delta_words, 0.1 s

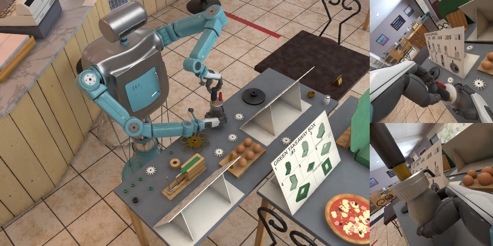R 74 1400 1346, 33 35 88, 94 -1 -35, 72, tips 15 3 124, 21 89 125, 4 91 125. L 61 1205 1336, 0 100 0, -87 0 -49, 24, tips 14 -26 124, 22 -65 125, 5 -65 125. Base. Camera 1486, -5 73 68, 100 7 0

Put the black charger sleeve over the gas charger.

R right 0 close 15t502533497i499478498m500488499 L right 1 down 6 close 16t503479494i498514496m500508498
